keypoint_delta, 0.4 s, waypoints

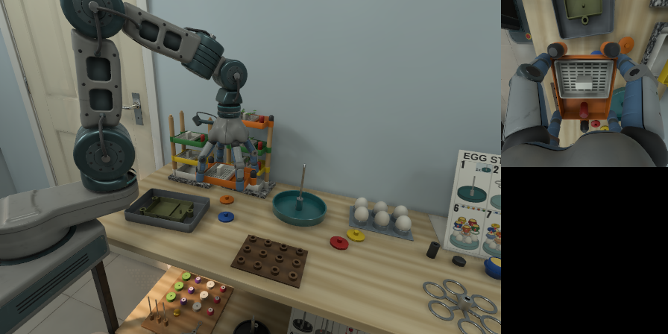R -46 332 677, 1 100 0, 91 0 41, 145, tips 0 -83 160, 80 0 161, 0 81 161, -81 0 161. Base. Camera 529, 2 42 91, 100 -4 0

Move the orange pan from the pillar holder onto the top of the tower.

R416437606511499507484500495t500510502i481500503m500481503r519500503 B500500500
